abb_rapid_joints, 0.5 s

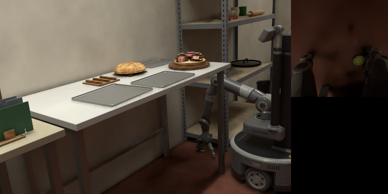R joints -1 64 -1 102 2 17 9, 556 3 25, -1 1 -100, 95 -32 -1, 152, tips 0 -93 176, 30 91 178, 0 91 178, -30 91 178. Torso joints 154. Base. Camera -726 2083 1252, 66 -70 -28, -74 -66 -8
MoveAbsJ [-1.4,64.0,-1.4,101.9,1.8,17.2,9.0], vmax, fine, tool0;
g_MoveTo 152.3;
Set_thumb [0.0,-92.8,175.7];
Set_index [30.3,91.1,177.6];
Set_middle [0.0,91.1,177.7];
Set_ring [-30.3,90.9,178.0];
Set_torso [153.8];
Set_base [0.0,0.0,0.0];

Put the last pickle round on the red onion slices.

MoveAbsJ [-3.0,62.2,-0.7,109.5,4.3,10.9,11.6], vmax, fine, tool0;
Set_thumb [0.0,-92.6,175.5];
Set_index [30.3,90.7,177.8];
Set_middle [0.0,90.7,177.9];
Set_ring [-30.3,90.8,178.7];
